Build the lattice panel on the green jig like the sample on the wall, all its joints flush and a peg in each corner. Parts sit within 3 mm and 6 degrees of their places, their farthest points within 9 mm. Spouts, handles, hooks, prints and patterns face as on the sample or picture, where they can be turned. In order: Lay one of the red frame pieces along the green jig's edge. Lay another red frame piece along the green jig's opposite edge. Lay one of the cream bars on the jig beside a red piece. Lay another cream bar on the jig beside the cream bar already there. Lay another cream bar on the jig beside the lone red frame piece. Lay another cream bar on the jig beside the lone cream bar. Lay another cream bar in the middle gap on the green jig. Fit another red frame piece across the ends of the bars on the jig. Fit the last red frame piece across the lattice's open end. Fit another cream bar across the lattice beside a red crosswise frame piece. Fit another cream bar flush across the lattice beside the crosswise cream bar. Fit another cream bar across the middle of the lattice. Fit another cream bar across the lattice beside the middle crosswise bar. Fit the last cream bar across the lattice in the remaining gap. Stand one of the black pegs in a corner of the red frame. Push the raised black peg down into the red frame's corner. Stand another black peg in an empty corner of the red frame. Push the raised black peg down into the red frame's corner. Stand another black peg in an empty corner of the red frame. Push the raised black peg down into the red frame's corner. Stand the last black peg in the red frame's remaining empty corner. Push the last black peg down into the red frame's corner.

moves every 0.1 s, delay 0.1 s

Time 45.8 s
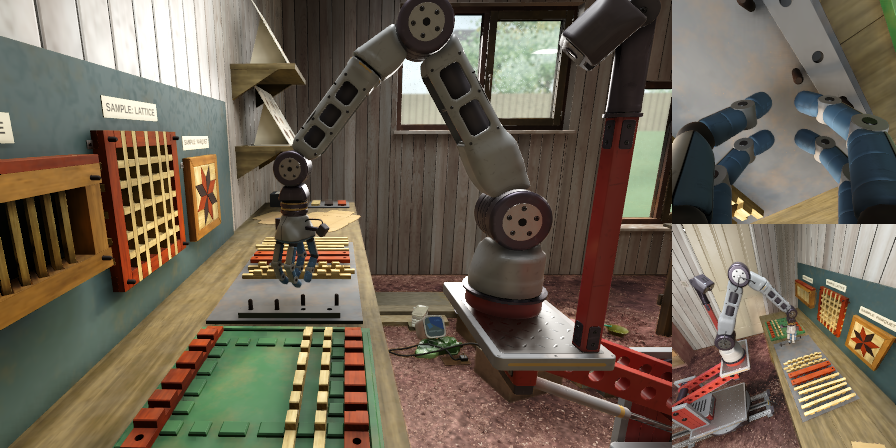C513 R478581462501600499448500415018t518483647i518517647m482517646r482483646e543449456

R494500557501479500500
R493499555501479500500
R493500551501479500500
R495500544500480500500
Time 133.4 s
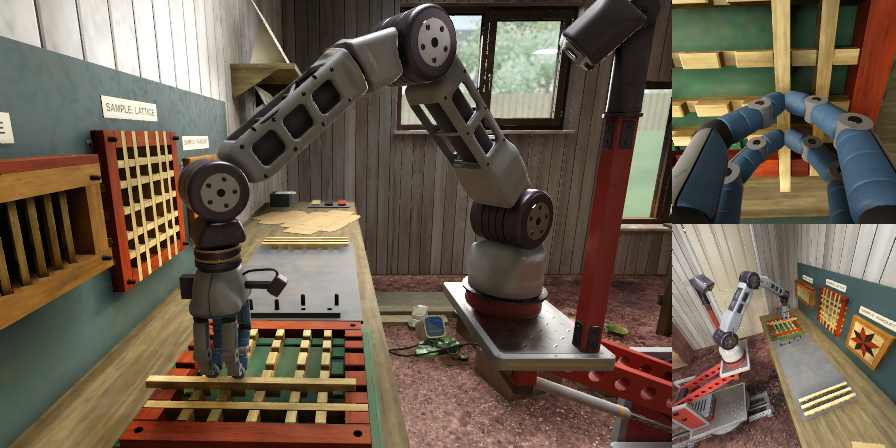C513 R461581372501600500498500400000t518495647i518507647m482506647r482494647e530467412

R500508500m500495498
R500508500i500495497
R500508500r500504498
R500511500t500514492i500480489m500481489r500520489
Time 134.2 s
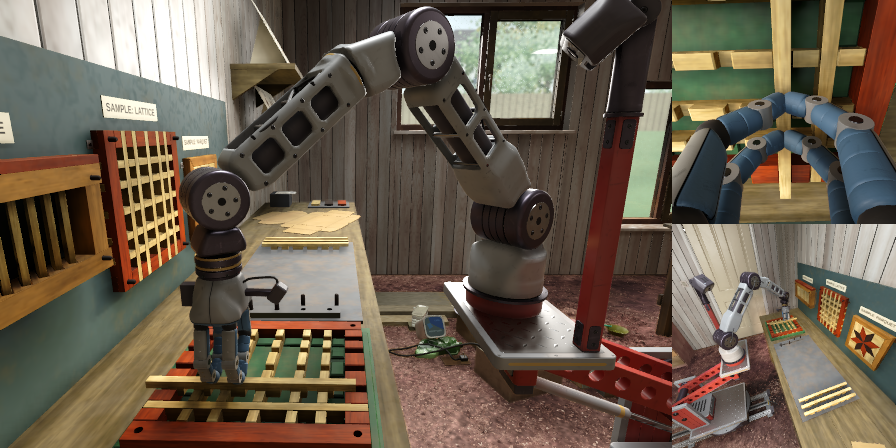C513 R461583372501600500498500400000t518497645i518506645m482505645r482495645e529468412

R501523500
R501524500
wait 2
R501518500t500525485i500464476m500465476r500535476
R501511500t500510494i500481490m500482490r500518490
R501505500t500492501i500503500m500504500r500496500
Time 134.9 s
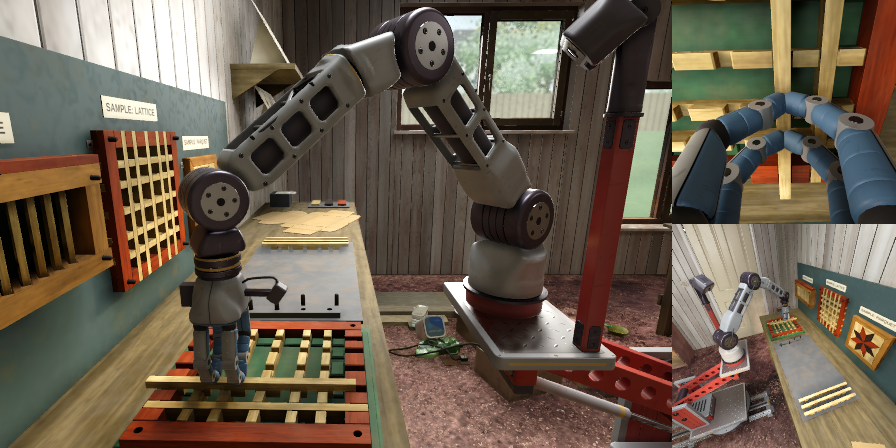C513 R461583372501600500498500400000t518497645i518506645m482504645r482495645e529468412

R502499500t500486502i500511502m500513502r500488502
R508496500r500488502
R514494500i500509502
R518493500
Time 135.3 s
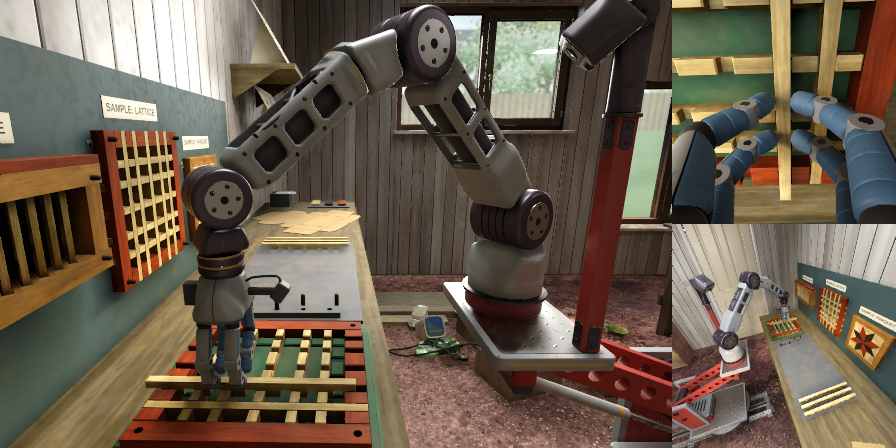C513 R463582372501600501498501400015t518484646i518515646m482515646r482485646e530467412

R517494500i500502500
R511496500
R504499500
hold
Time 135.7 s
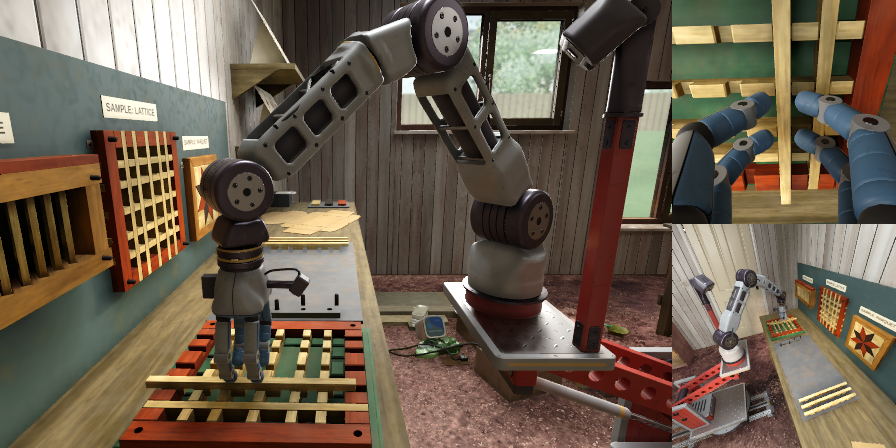C513 R469580372501600500498500400019t518483647i518517647m482517647r482483647e535463413

hold
R501505499
R502510499500501501500
R502513499
R501511500
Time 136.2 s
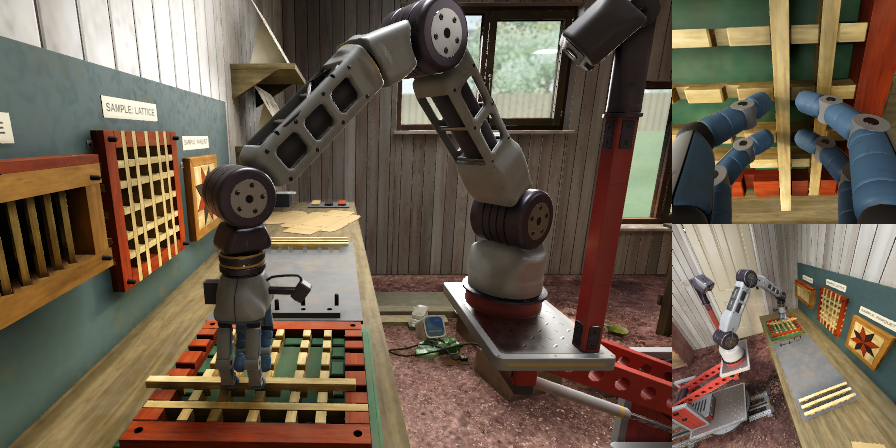C513 R469583372500600500497501400019t518483647i518517647m482517647r482483647e534464412

R500508500
hold
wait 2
Rt500504500i500496500m500496500r500504500
Rt500505500i500495500m500495500r500505500
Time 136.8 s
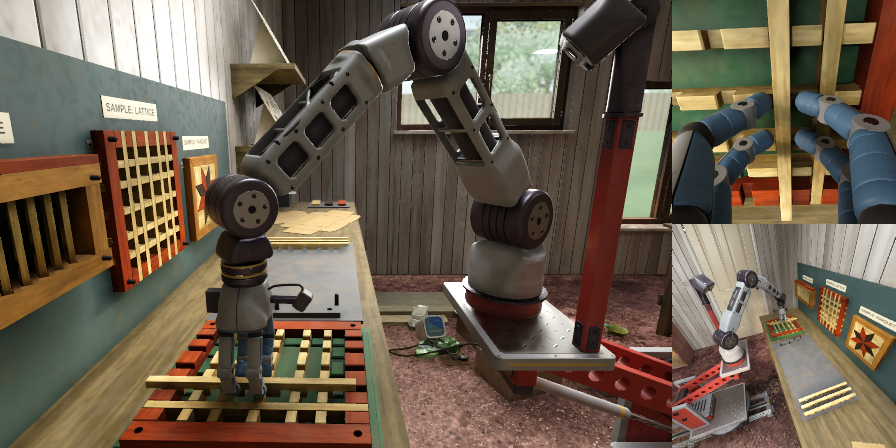C513 R469585372500600500497500400019t518483647i518517647m482517647r482483647e534465412

Rt500505500i500495500m500495500r500505500
Rt500500499i500495500m500495500r500505500
Rt500502499i500499499m500499499r500501499
Rt500505498i500494497m500494497r500506497
Rt500509497i500490495m500490495r500511495
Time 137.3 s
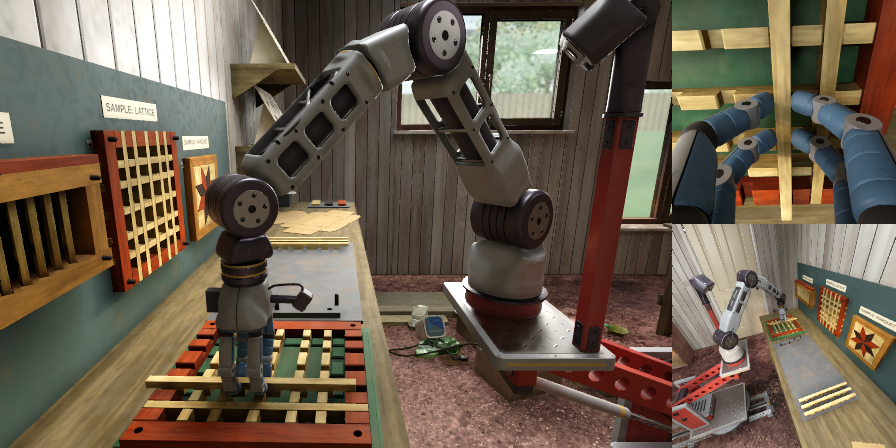C513 R469585372500600500497500400011t518486647i518513647m482513647r482486647e534465412

Rt500511496i500487494m500486494r500515494
Ri500487495m500487495
Rr500513495
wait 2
R500499499
R501498499
R503498499
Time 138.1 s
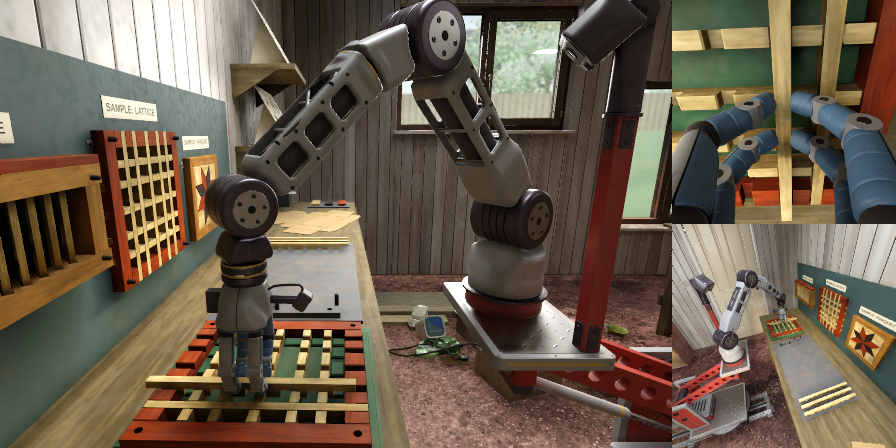C513 R469585372500600501497501400009t518487646i518512646m482512646r482487646e533465412

R505499500
R507499500
R508500500
R507500500
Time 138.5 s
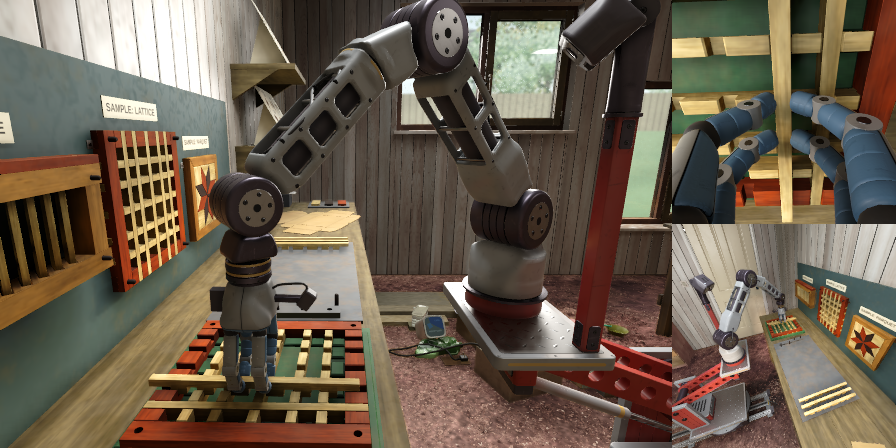C513 R471585372500600500497500400009t518487646i518512646m482512646r482488646e535464412

R505501500
R504501500
R503501500
hold
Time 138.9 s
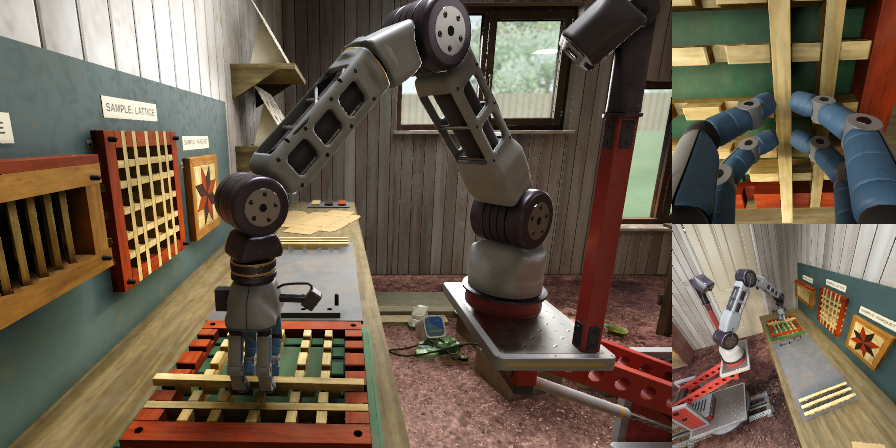C513 R472585372500600500497500400009t518487646i518512646m482512646r482488646e536463412

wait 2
R502502500
R502503500
R502505500
R501506500
hold
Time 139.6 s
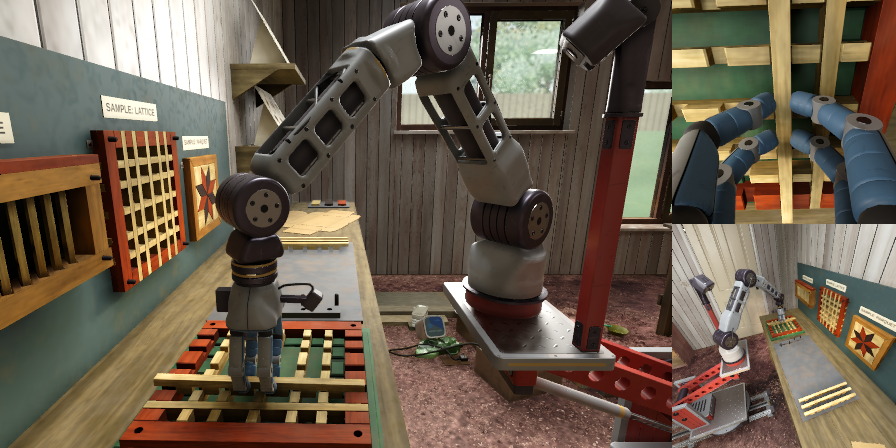C513 R473585372500600500497500400009t518487646i518512646m482512646r482488646e536463412

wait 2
R502503500
R502501500
R502500500
R502499500
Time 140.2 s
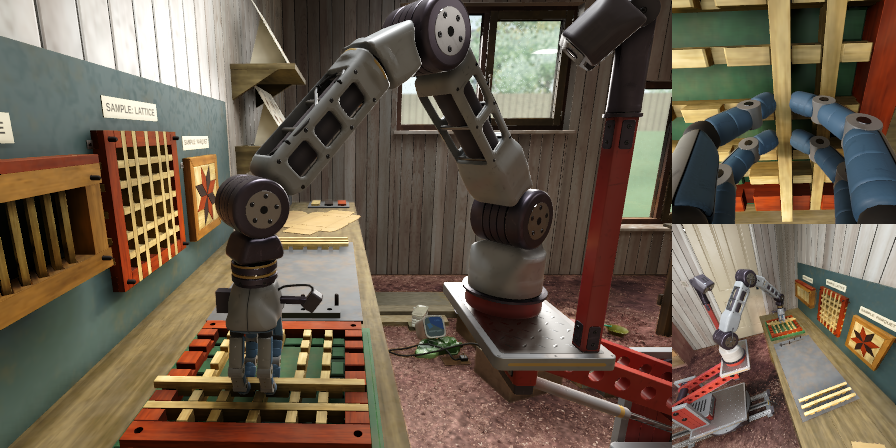C513 R473585372500600500497500400008t518487646i518512646m482512646r482488646e535463412

R504499500
R505500500
R505500500
R504501500
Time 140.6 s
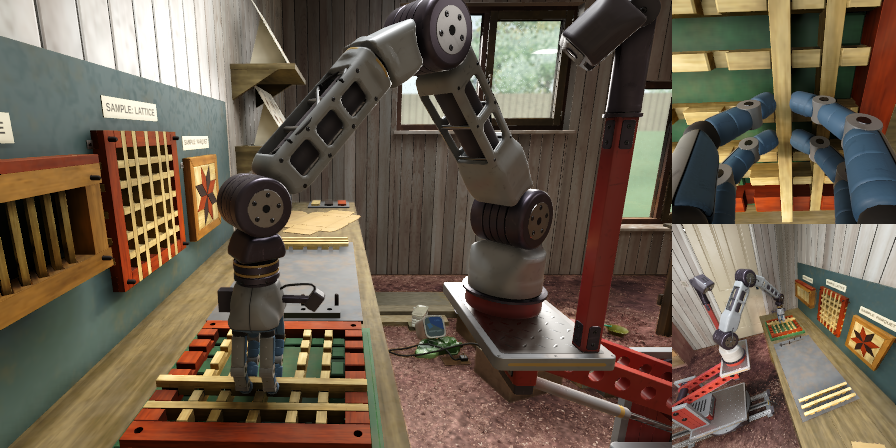C513 R474585372500600500497500400009t518487646i518512646m482512646r482488646e536463412

R504502500
R502504500
R502505500
R502506500
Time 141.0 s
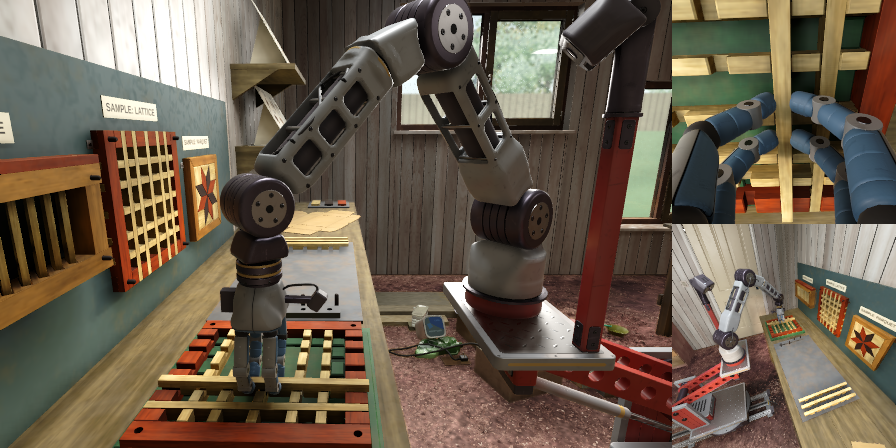C513 R474585372500600500497500400008t518487646i518512646m482512646r482488646e536462412

R502506500
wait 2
R502503500
R502502500
R501501500
R500501500
R499502500
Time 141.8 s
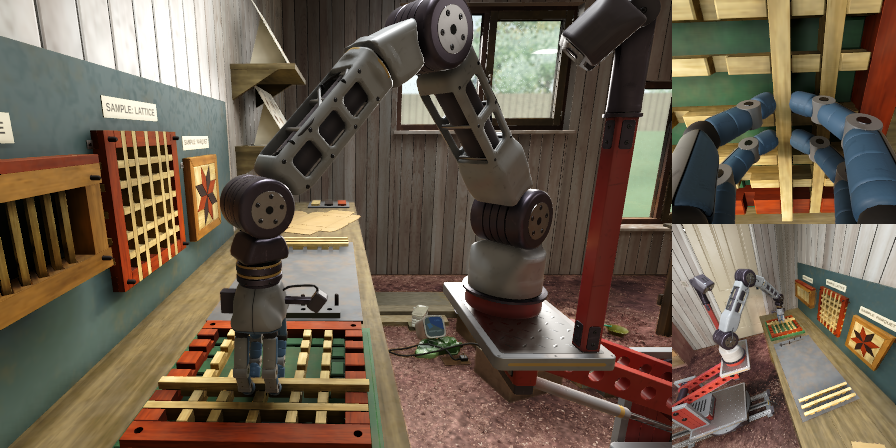C513 R474586372500600500497500400008t518487646i518512646m482512646r482488646e536463412

R498502500
R498503500
R499505500
R499507500
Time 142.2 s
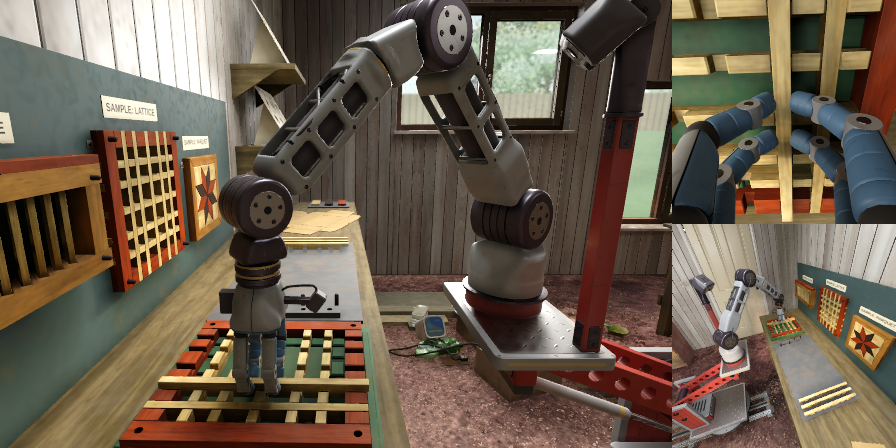C513 R474586372500600501497501400008t518487646i518512646m482512646r482488646e536463412

R499509500
R499509500
hold
hold
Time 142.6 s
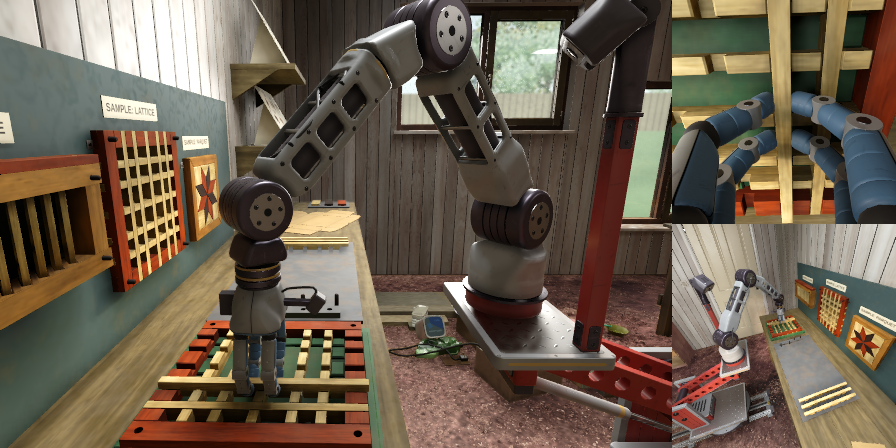C513 R474586372500600500497500400008t518487646i518512646m482512646r482488646e536463412

R499505500
R499502500
R499500500
R499499500
R499499500
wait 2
R499498500
R499496500
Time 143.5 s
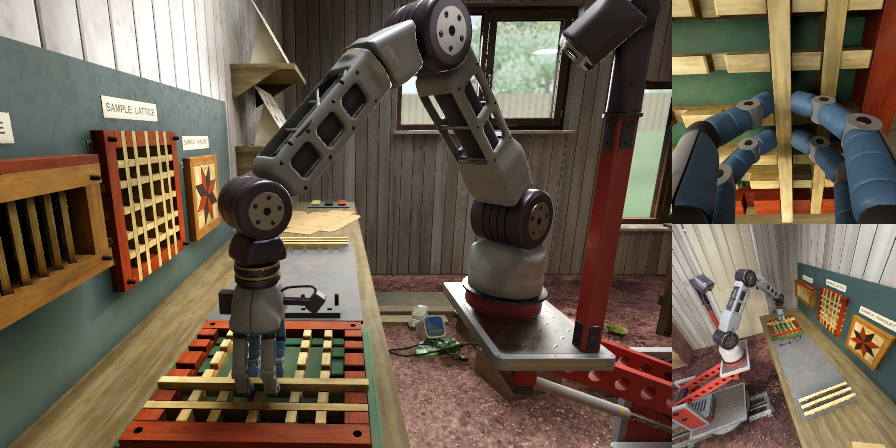C513 R474586372500600501497501400009t518487647i518512646m482512646r482488646e536463412

R499496500
R499497500
R498498500
R498498500
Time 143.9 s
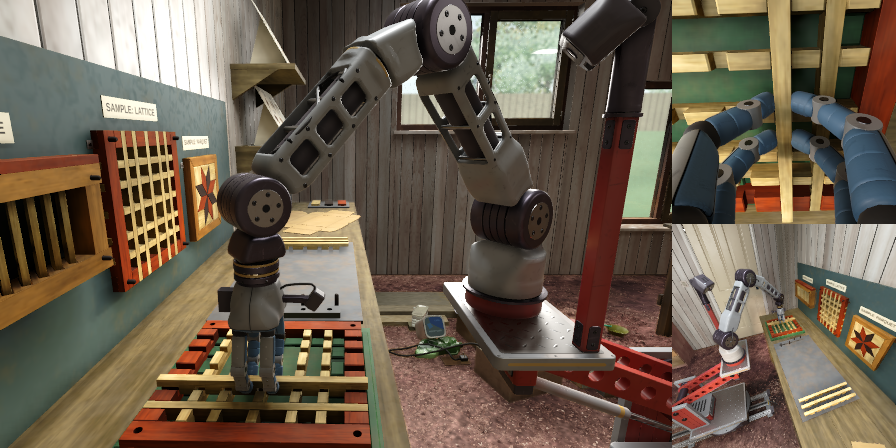C513 R474585372500600501497501400009t518487646i518512646m482512646r482488646e536463412

R498499500
hold
hold
hold
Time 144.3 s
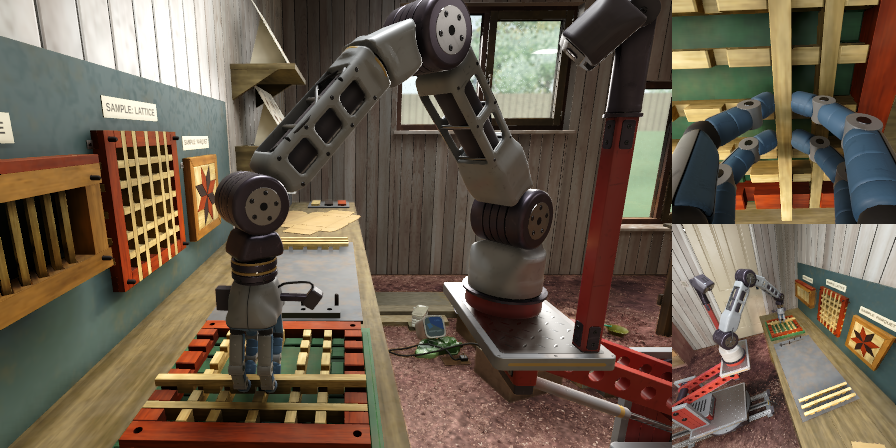C513 R473584372500600500497500400009t518488646i518512646m482512646r482488646e536463412

R500502501t500514494i500481492m500480491r500519491
R500505501t500517492i500477489m500476488r500523488
R500507501i500477488r500523488
R500508500
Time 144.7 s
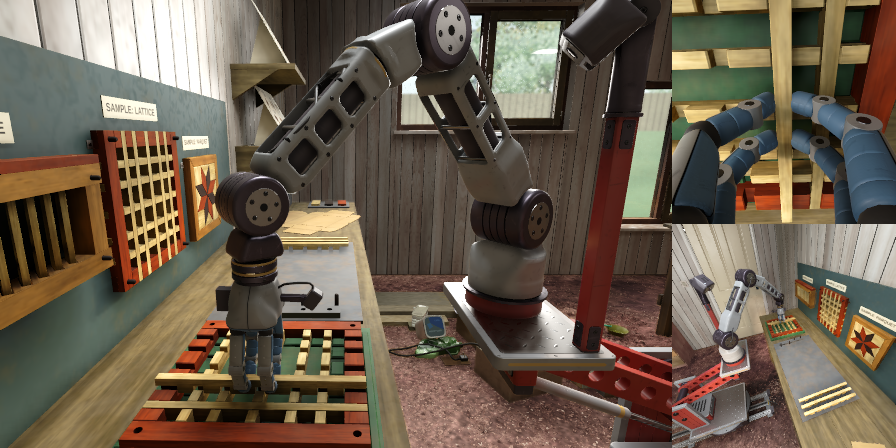C513 R473585372500600500497500400008t518488646i518512646m482512646r482488646e536463412

R500508500r500523489
R500510500
R500510500
R500512500
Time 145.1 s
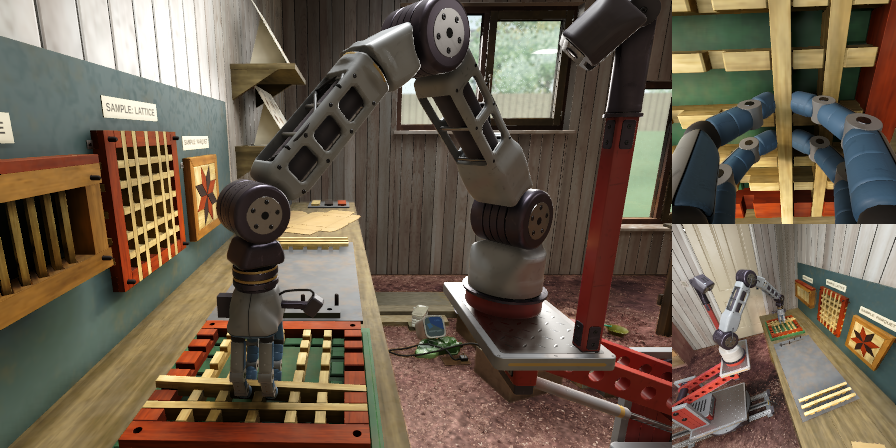C513 R473588372500600500497500400008t518488646i518512646m482512646r482488646e535464411

R500511500
R500513500
hold
hold
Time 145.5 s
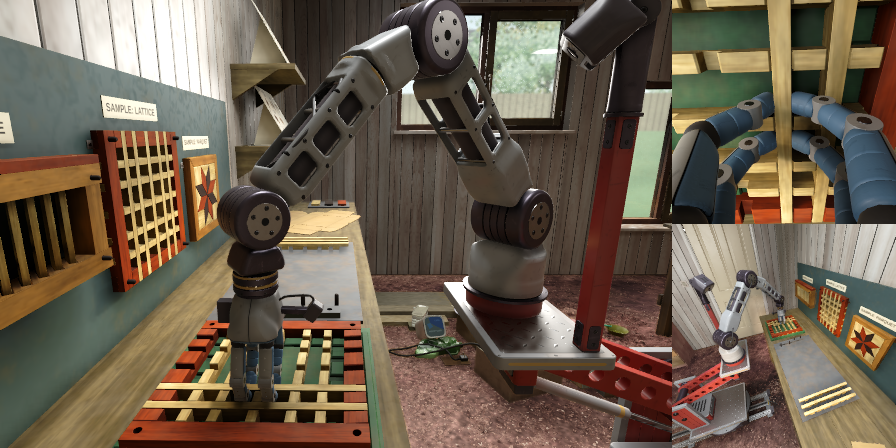C513 R473589372500600500497500400007t518488646i518511645m482511645r482488646e534465411

R500510501t500513494i500483492m500482492r500518492
R500507500t500504498i500494498m500494498r500506498
R501504500t500499500i500499500m500499500r500500501
R501502500i500501500m500501500r500499500
R500501500t500499500
R500500500i500501500r500500499
Rt500498500i500502500m500501500r500499500
R500498500m500502500r500499500
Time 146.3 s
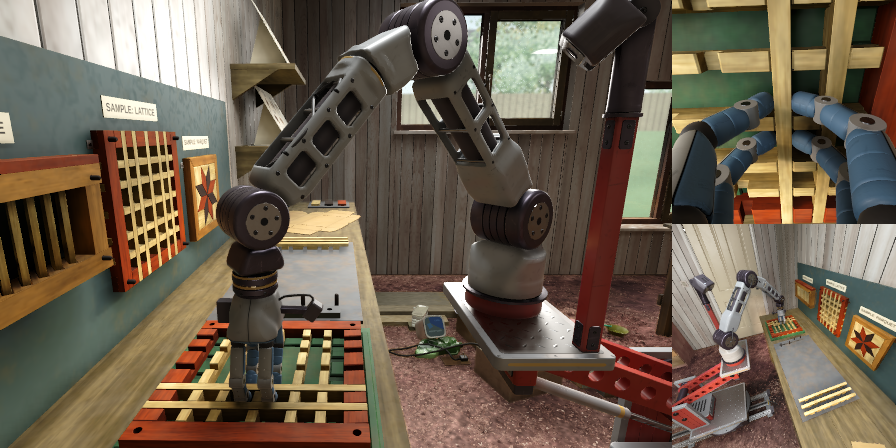C513 R473589372500600500497500400012t518485646i518513645m482514646r482486646e534465411

R500492500
R500484501
R500480506r500499500
R500481514i500501501m500501500
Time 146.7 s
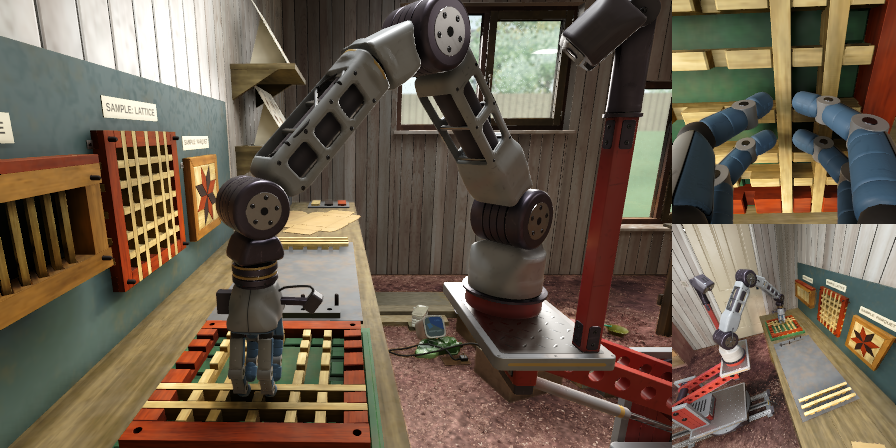C513 R473586372500600500497500400015t518484646i518515645m482515646r482485646e535463412

R500488527t500499500i500502501r500498500
R500495539m500501500
R500500551
R500500557
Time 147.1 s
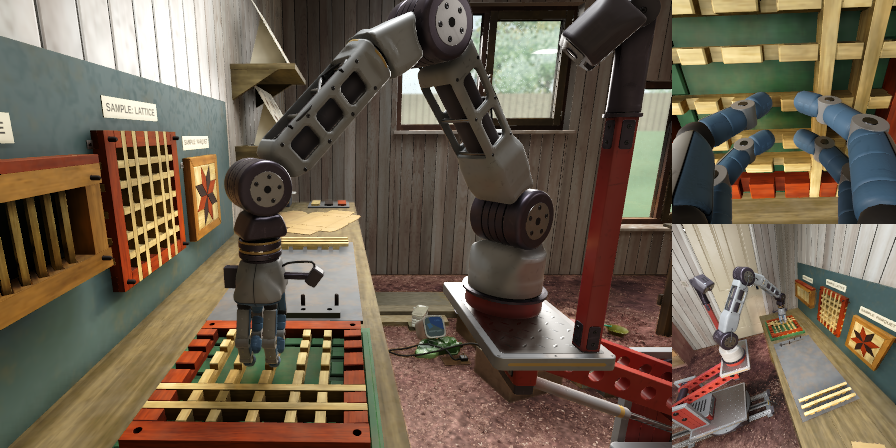C513 R473581384500600500497500400017t518483646i518516646m482516646r482483646e538459418

R500501561
R499500561
R500500561
R500500561501499500500
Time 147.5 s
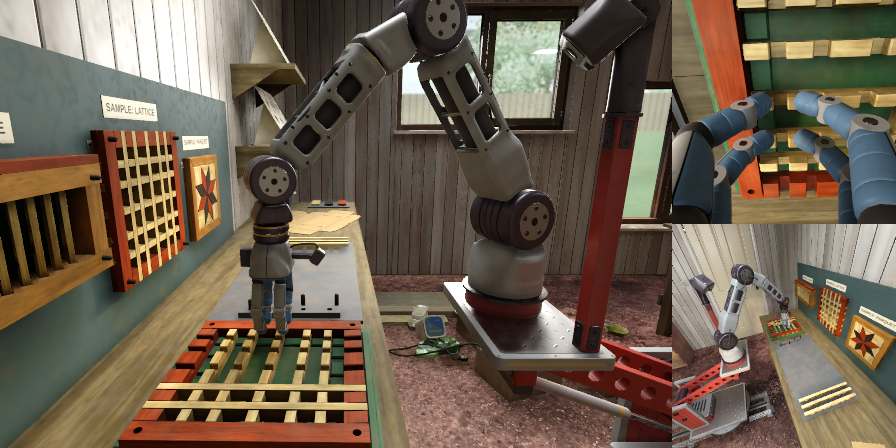C513 R473581409500600500497500400018t518483646i518517646m482516646r482483646e539454430

R500501561
R499500560
R499500560
R500500561
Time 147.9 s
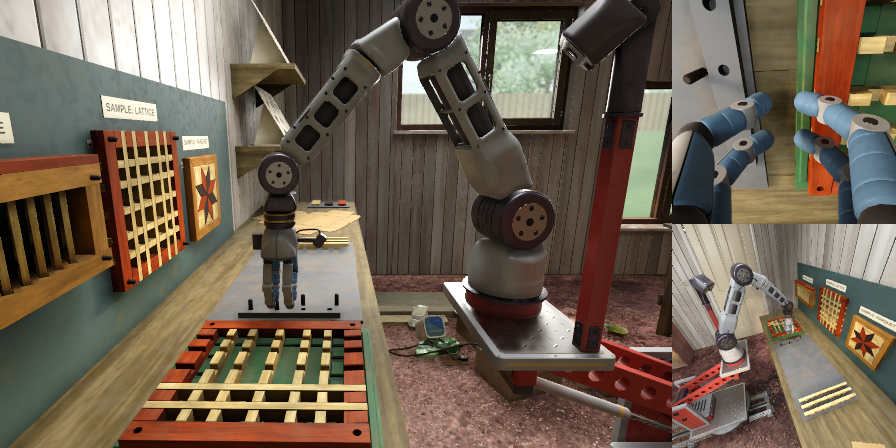C513 R474581433500600500498500400018t518483646i518517646m482516646r482483646e540451441

R500500561
R500500560
R499500560
R500500561
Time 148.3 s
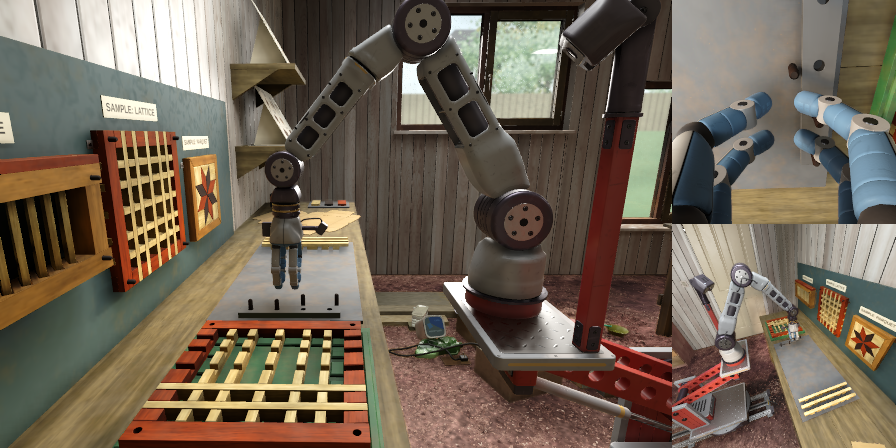C513 R474581458500600500498500400018t518483646i518517646m482516646r482483646e541451453

R500500561
R500500560
R499500560500499499500
R500500561
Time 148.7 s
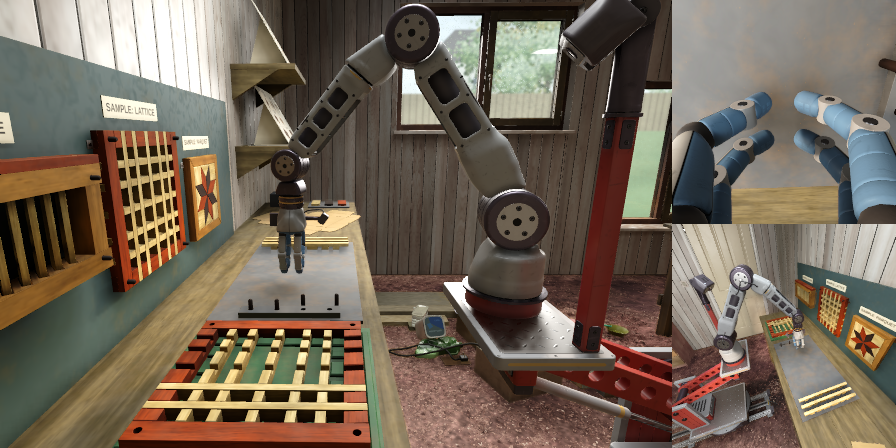C513 R474581483500600499498499400018t518483646i518517646m482516646r482483646e540452464

R500500561
R500500560
R499500560501500500500
R500500561
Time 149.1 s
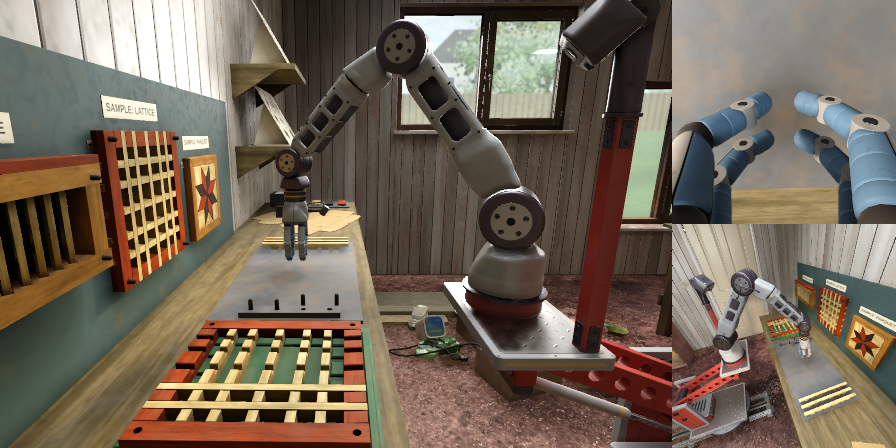C513 R474581507501600499499499400018t518483646i518517646m482516646r482483646e539455475

R500500561
R500500560
R499500560
R500500560
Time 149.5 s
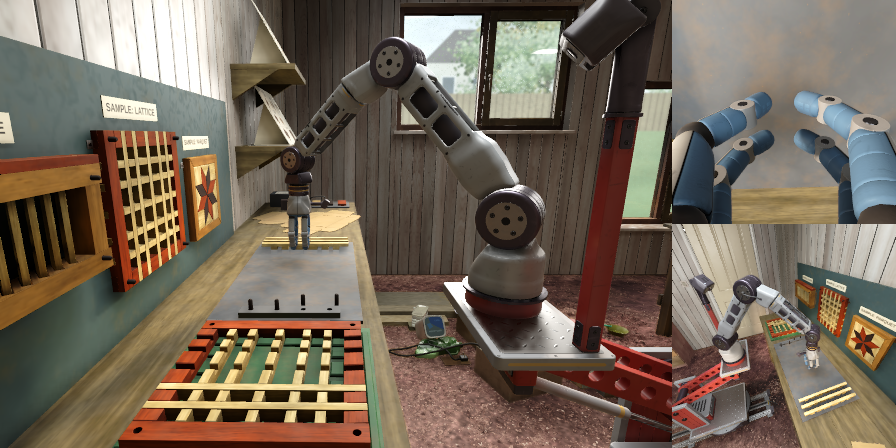C513 R475581532501600499499499400018t518483646i518517646m482516646r482483646e537461488

R500500560
R500500559
R500500555
R500500547501499500500
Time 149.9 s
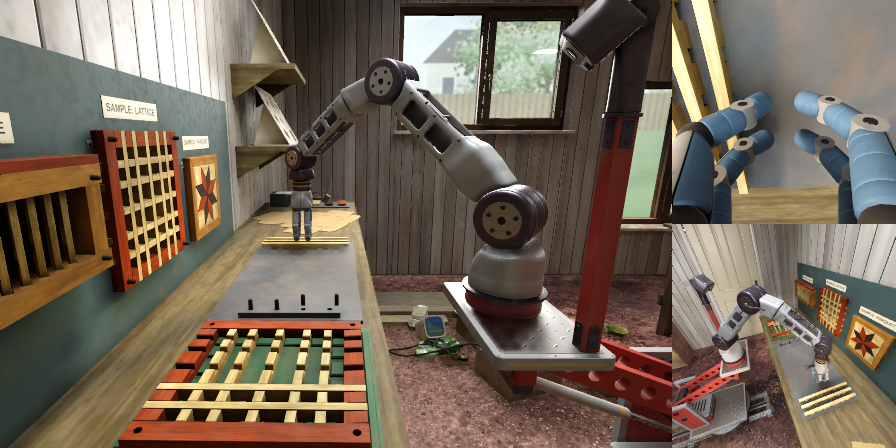C513 R475581556501600499499499400018t518483646i518517646m482516646r482483646e536469501

R500500534
R500502521
R500508510
R499515503
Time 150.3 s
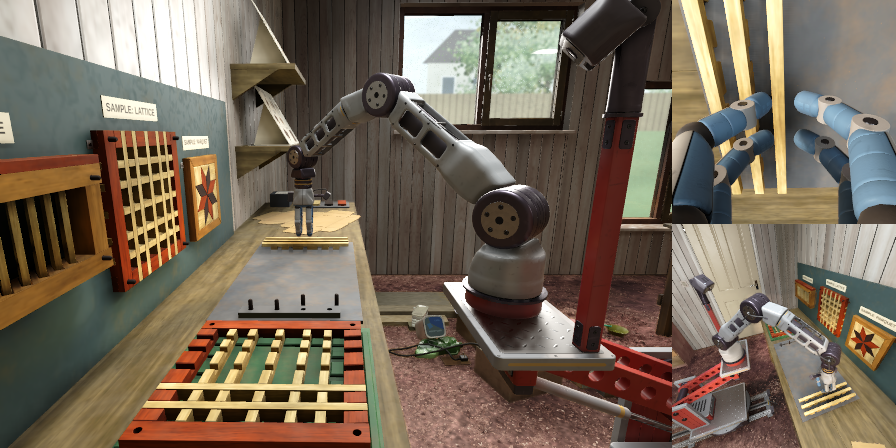C513 R475581569501600499500499400018t518483646i518517646m482516646r482483646e535476509

R499513500
R500505499
hold
hold
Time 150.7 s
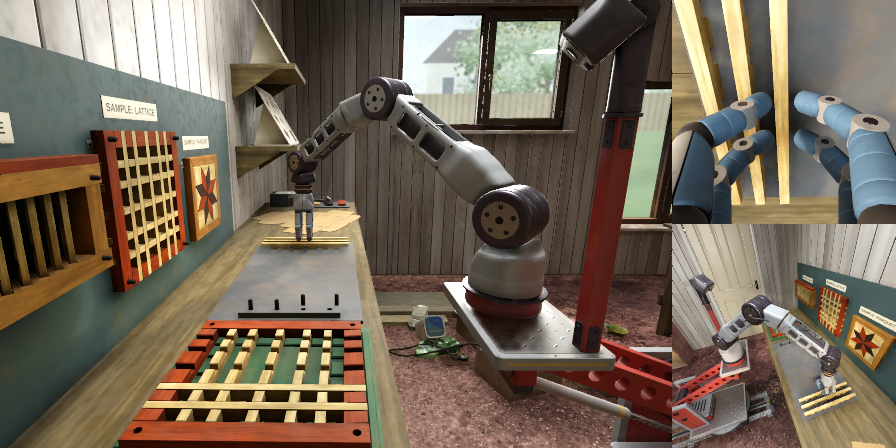C513 R475585569501600499499499400018t518483646i518517646m482516646r482483646e534478510

R500506500
R500512500500501500500
R500515500
R500513500
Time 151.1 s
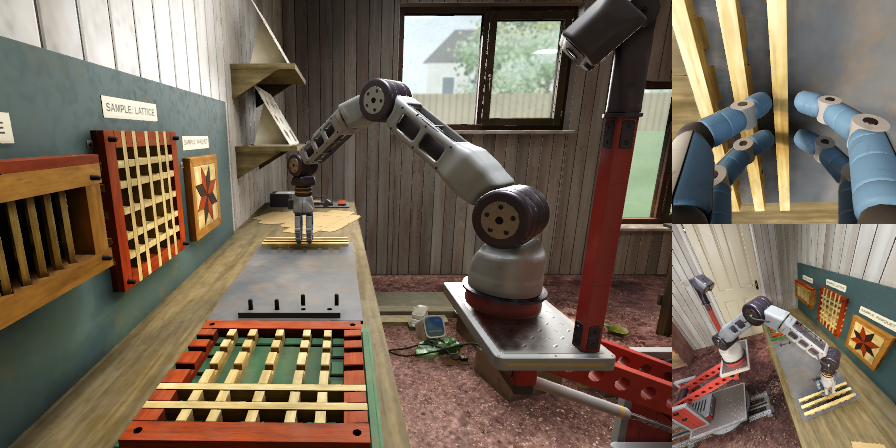C513 R475588569501600500499500400018t518483646i518517646m482516646r482483646e533479510

R500509500
hold
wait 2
Rt500503500i500497500m500498500r500503500
Rt500505500i500496500m500496500r500504500
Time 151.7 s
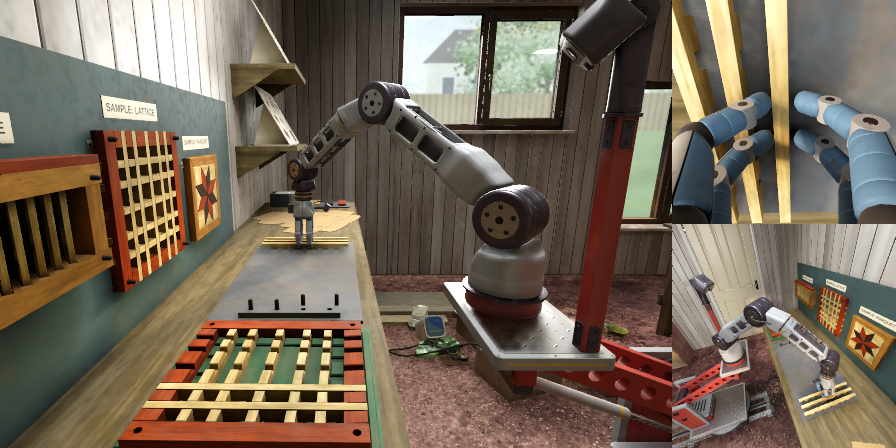C513 R475591569501600500499500400018t518483646i518517646m482516646r482483646e532480511

Ri500496500
Rt500505500i500496500m500496500r500504500
Rt500499500i500501500m500501500r500504500
Rt500503498i500495498m500496498r500504498
Rt500506497i500490496m500491496r500508496
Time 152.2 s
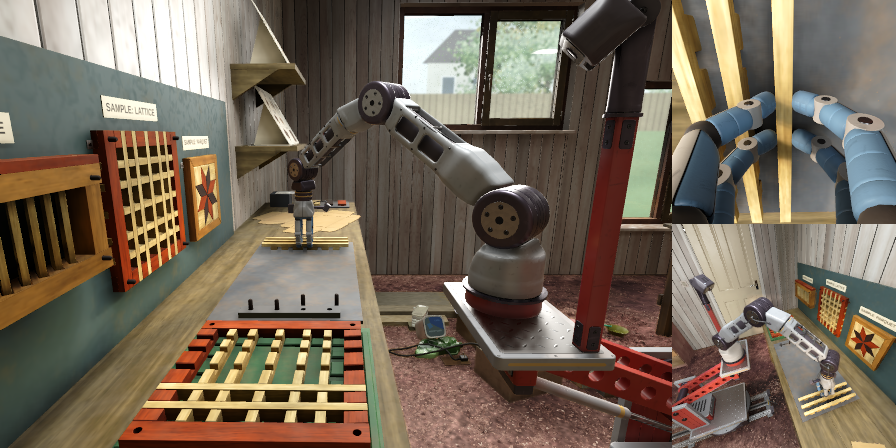C513 R475591569501600500499500400011t518487647i518514647m482514647r482487647e532480511

Rt500510496i500486494m500486494r500512494
Ri500487495m500487495r500512495
Rm500488496
R500499500t500508497
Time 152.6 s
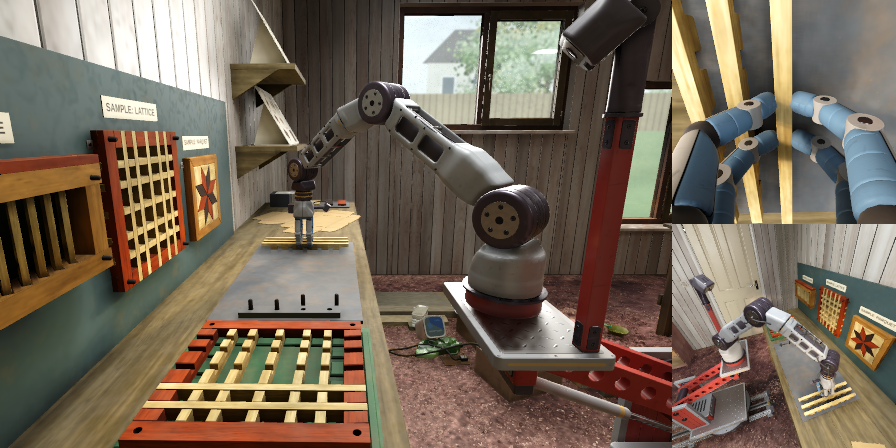C513 R475591569501600500499500400009t518488646i518513646m482513646r482488646e532480511

R500498500
R500491500
R500482500
R500474497
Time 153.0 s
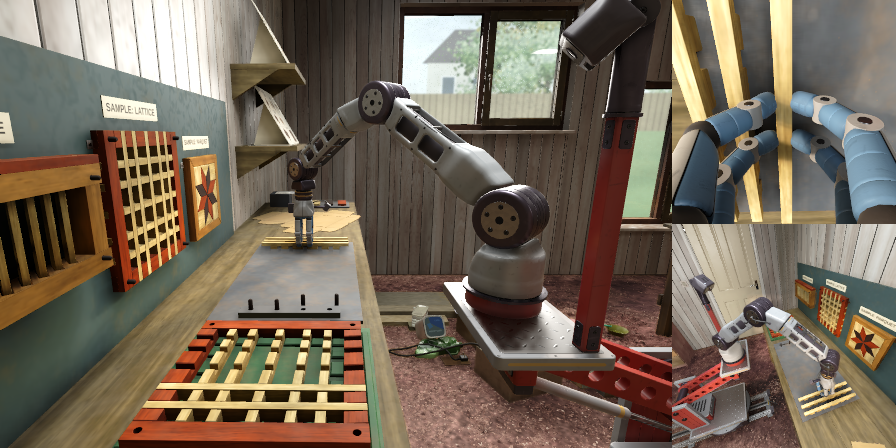C513 R475590569501600499499499400009t518488646i518513646m482513646r482488646e533480511

R500472491
R500477480
R500488467
R500497455
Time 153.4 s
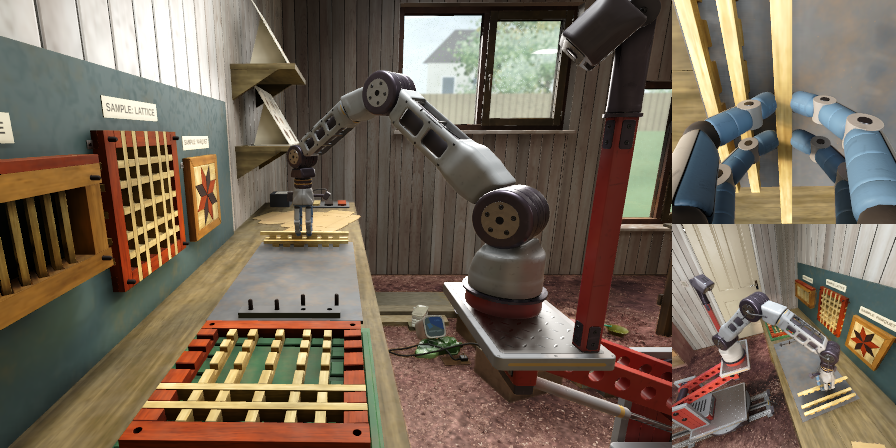C513 R475580565501600500499500400009t518488646i518513646m482513646r482488646e535473507

R500500446
R501500441
R500500439
R500500439
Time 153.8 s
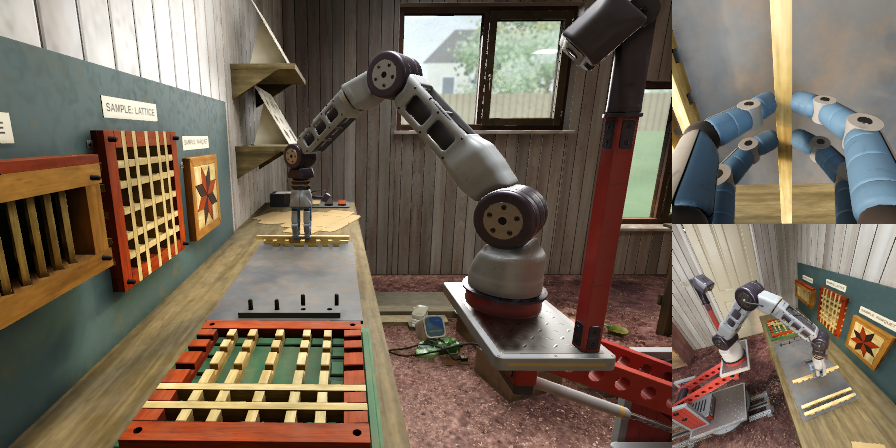C513 R475579545501600500499500400009t518488646i518513646m482513646r482488646e537464495

R500501439
R501500440
R500500440
R500500440
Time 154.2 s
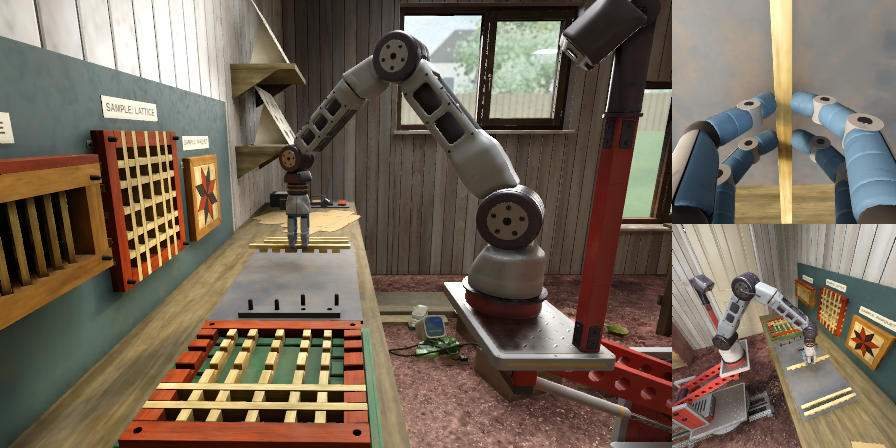C513 R474579520501600500499500400009t518488646i518513646m482513646r482488646e538457482

R500500440
R501500440
R500500439
R500500439
